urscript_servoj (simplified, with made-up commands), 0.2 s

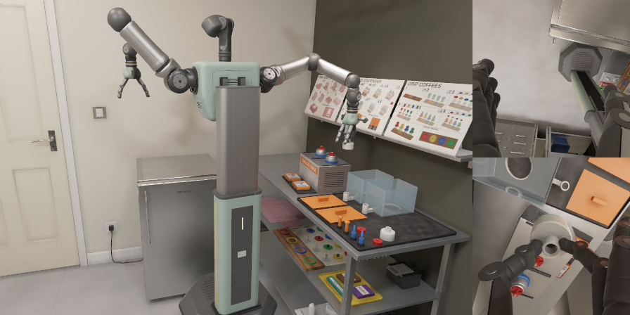R joints -36 112 -121 99 68 14 -15, -129 -664 338, 0 0 -100, -33 94 0, 17, tips 0 -19 144, 23 84 143, 0 16 146, -23 87 141. L joints 0 137 9 120 -69 43 -137, 393 399 564, 0 0 -100, 0 -100 0, 126, tips 0 76 145, 23 -74 147, 0 -74 147, -23 -74 147. Torso joints 936. Base. Camera -1499 622 728, 88 -39 -27, -40 -92 1
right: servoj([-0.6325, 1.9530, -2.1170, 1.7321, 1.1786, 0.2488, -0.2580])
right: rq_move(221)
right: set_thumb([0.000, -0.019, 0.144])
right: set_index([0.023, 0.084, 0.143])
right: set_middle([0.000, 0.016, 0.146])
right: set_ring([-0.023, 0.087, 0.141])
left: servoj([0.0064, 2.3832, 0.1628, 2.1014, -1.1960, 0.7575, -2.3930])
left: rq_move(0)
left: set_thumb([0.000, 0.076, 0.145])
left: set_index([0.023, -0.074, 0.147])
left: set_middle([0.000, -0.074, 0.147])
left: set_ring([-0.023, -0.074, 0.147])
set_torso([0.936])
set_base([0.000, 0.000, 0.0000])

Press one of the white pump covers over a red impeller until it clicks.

right: servoj([-0.6297, 1.9480, -2.1218, 1.7264, 1.1821, 0.2481, -0.2557])
right: rq_move(252)
right: set_thumb([0.000, -0.012, 0.142])
right: set_index([0.023, 0.088, 0.140])
right: set_middle([0.000, 0.005, 0.142])
left: servoj([0.0109, 2.3833, 0.1641, 2.1064, -1.1974, 0.7580, -2.3897])
set_base([0.015, 0.001, 0.0981])
